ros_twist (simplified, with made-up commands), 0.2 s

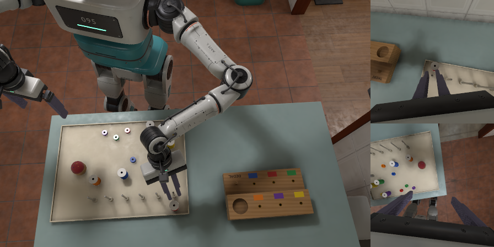R 435 -68 243, 0 0 -100, 0 -100 0, 128. L 561 380 77, 36 28 -89, 61 -80 0, 22. Base. Camera 691 455 1030, -37 -10 -92, -25 97 0

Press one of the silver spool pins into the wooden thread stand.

right_twist: {linear: {x: 0.000, y: 0.000, z: 0.000}, angular: {x: 0.00, y: 0.00, z: 0.00}}
right_gripper: {position: 0.128}
left_twist: {linear: {x: 0.001, y: -0.002, z: -0.044}, angular: {x: 0.00, y: 0.00, z: 0.00}}
left_gripper: {position: 0.022}
cmd_vel: {linear: {x: 0.000, y: 0.000}, angular: {z: 0.00}}
